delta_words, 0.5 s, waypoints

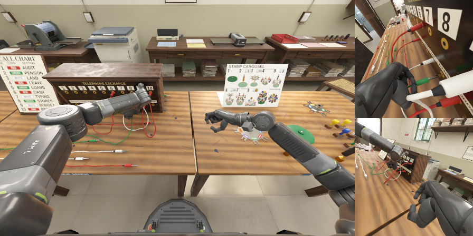R 153 455 366, -52 85 1, -53 -34 78, 7, tips 18 31 106, 18 63 108, 7 44 74, -10 40 66, -21 39 59. L -284 542 532, -3 95 30, 100 0 10, 0, tips 17 -37 107, 19 -53 108, 7 -45 63, -10 -43 56, -22 -42 51. Base. Head 0 46. Camera 610, 0 73 68, 100 0 0

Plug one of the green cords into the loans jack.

R open 1t500500500i500500500m500500500r500500500l500500499 L away 4 tipaway 3 cw 1 open 1t501492496i501506496r500500500l500500500 B500500500
